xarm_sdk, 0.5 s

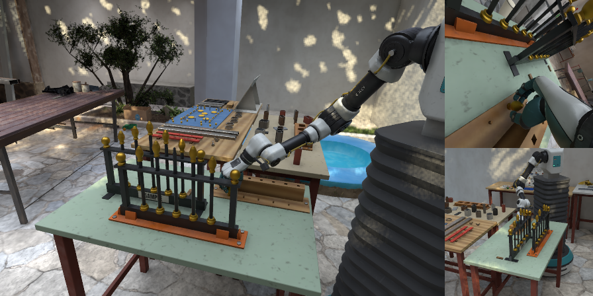R 355 -525 41, -6 -20 -98, 97 -24 -1, 23, tips 15 25 124, 24 63 125, 6 64 125, -10 40 66, -21 39 60. Base. Camera 854 233 585, -48 -80 -38, -87 50 4
arm.set_servo_cartesian([355.4, -525.4, 40.8, -179.6, 12.0, 76.0])
arm.set_gripper_position(207)
arm.move_thumb(15.3, 25.1, 124.0)
arm.move_index(23.6, 63.2, 125.4)
arm.move_middle(6.0, 63.7, 125.2)
arm.move_ring(-9.7, 39.9, 66.0)
arm.move_little(-20.9, 39.3, 59.7)
base.move(0.0, 0.0, 0.0)

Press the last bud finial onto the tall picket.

arm.set_servo_cartesian([355.6, -525.3, 43.0, -179.6, 12.0, 76.0])
arm.set_gripper_position(31)
arm.move_thumb(16.8, 42.3, 119.4)
arm.move_index(22.4, 53.0, 122.8)
arm.move_middle(6.0, 53.7, 121.7)
arm.move_ring(-9.7, 39.9, 64.0)
arm.move_little(-20.9, 39.3, 57.7)
